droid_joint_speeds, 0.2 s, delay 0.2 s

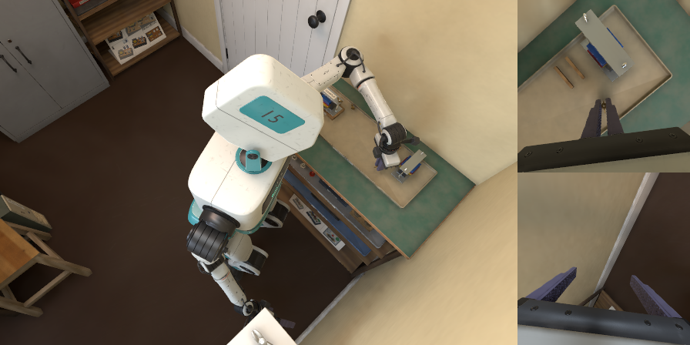R joints -10 0 24 52 -107 27 8, 344 -300 412, 62 14 -77, -78 11 -61, 128. L joints 82 70 -91 111 -104 81 79, 444 364 839, 12 8 -99, 59 -81 1, 11. Torso joints 328. Base. Camera 257 -356 2038, -18 37 -91, 90 44 0

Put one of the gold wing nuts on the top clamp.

[0.00, 0.00, 0.00, 0.00, 0.01, 0.00, -0.01, 0.00, -0.30, 0.12, 0.22, -0.80, 1.16, -0.15, 0.29, 0.94, 0.000, 0.000, 0.000, 0.00]
